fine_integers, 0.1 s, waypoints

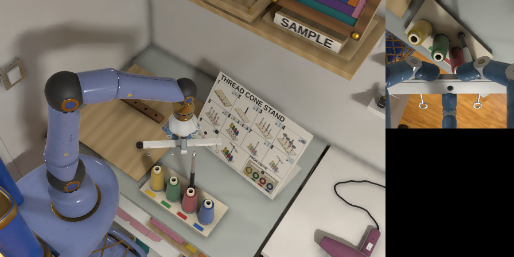R 375 -191 285, 0 1 -100, 19 -98 0, 26, tips 0 -21 131, 16 7 131, -21 11 132. Base. Camera -275 -647 1439, 50 32 -80, 59 -81 4
37467,-19091,28535,-31220,-2986,-67,2591,0,-2117,13131,1643,739,13127,-2070,1149,13233,0,0,0

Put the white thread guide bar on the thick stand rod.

37894,-21662,29633,-31396,-551,-71,1189,0,-2040,13052,1255,836,12991,-1369,776,12928,0,-4,-2
